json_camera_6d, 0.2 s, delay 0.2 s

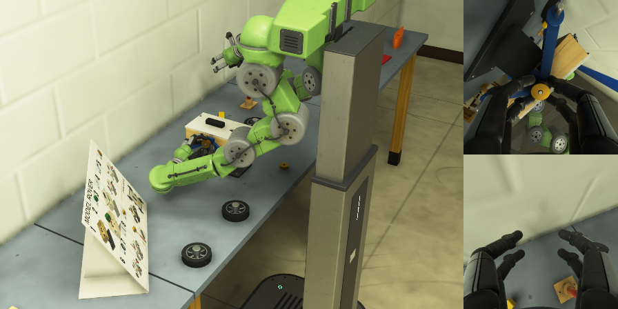R -39 -372 2698, -46 22 86, 79 -32 51, 57, tips 18 -36 146, 18 36 147, -18 37 147, -18 -37 146. L -94 -33 2264, 50 -45 74, -57 -82 -11, 17, tips 19 16 147, 18 -17 147, -18 -17 147, -18 17 147. Base. Camera 1293, 0 -85 -53
{"right": {"position": [-0.039, -0.372, 2.698], "rotation": [-0.391, -0.920, 0.025, 0.795, -0.324, 0.514], "gripper": 0.057, "thumb": [0.018, -0.036, 0.146], "index": [0.018, 0.036, 0.147], "middle": [-0.018, 0.037, 0.147], "ring": [-0.018, -0.037, 0.146]}, "left": {"position": [-0.094, -0.033, 2.264], "rotation": [-0.652, 0.362, 0.667, -0.567, -0.816, -0.111], "gripper": 0.017, "thumb": [0.019, 0.016, 0.147], "index": [0.018, -0.017, 0.147], "middle": [-0.018, -0.017, 0.147], "ring": [-0.018, 0.017, 0.147]}, "base": [0.000, 0.000, 0.000]}

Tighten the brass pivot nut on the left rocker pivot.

{"right": {"position": [-0.038, -0.372, 2.697], "rotation": [-0.391, -0.920, 0.024, 0.794, -0.324, 0.514], "gripper": 0.057, "thumb": [0.018, -0.036, 0.146], "index": [0.018, 0.036, 0.147], "middle": [-0.018, 0.037, 0.147], "ring": [-0.018, -0.036, 0.146]}, "left": {"position": [-0.092, -0.034, 2.262], "rotation": [-0.799, 0.068, 0.598, -0.319, -0.891, -0.324], "gripper": 0.005, "thumb": [0.019, 0.009, 0.146], "index": [0.018, -0.008, 0.144], "middle": [-0.018, -0.008, 0.144], "ring": [-0.018, 0.008, 0.144]}, "base": [0.000, 0.000, 0.000]}
